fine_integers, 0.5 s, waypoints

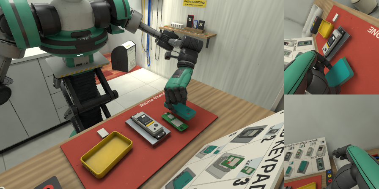R 406 -345 275, 51 66 -55, 86 -39 33, 96, tips 15 -12 123, 21 106 124, 4 106 125, -13 107 122, -28 104 102. L 571 142 61, 34 3 -94, -6 100 1, 28, tips 14 -16 124, 15 -73 125, 6 -45 63, -10 -43 56, -22 -42 51. Base. Camera 871 -253 425, -66 51 -55, 61 79 0
40597,-34500,27451,-20416,-15786,-13409,9600,1495,-1202,12307,2111,10565,12424,395,10633,12532,-1254,10669,12163,-2815,10436,10223,57101,14167,6088,-801,27928,316,2787,1412,-1627,12419,1456,-7331,12514,611,-4497,6306,-1018,-4265,5598,-2205,-4211,5069,0,0,0

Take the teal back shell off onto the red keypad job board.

40578,-34472,27438,-20423,-15789,-13399,9600,1492,-1200,12307,2112,10562,12425,393,10631,12533,-1256,10666,12164,-2815,10434,10224,58415,21158,3158,-664,27980,378,1287,1514,-3729,11964,1741,-5238,11958,612,-4505,6307,-1052,-4220,5563,-2167,-4218,5045,1,-2,0
